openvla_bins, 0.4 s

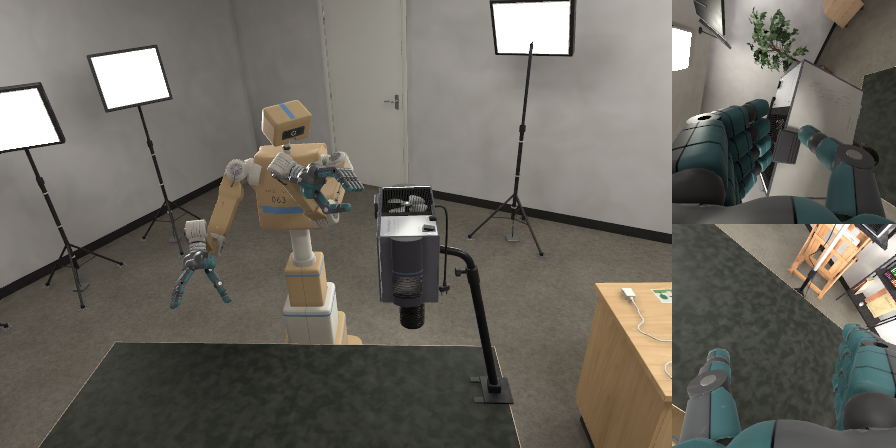R -499 276 1721, 13 96 -24, -87 0 -49, 156, tips 0 -96 181, 43 93 184, 14 93 184, -14 93 184, -43 93 184. L 37 -88 1468, 83 40 -39, -32 92 24, 40, tips 0 35 180, 43 -31 183, 14 -31 183, -14 -31 183, -43 -31 183. Camera 1524, -9 -87 -48

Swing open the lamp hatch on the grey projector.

130 128 127 128 128 128 255 128 128 128 128 128 128 128 128 128 128 128 128 128 128 128 174 143 109 127 122 137 66 128 128 128 128 128 128 128 128 128 128 128 128 128 128 128
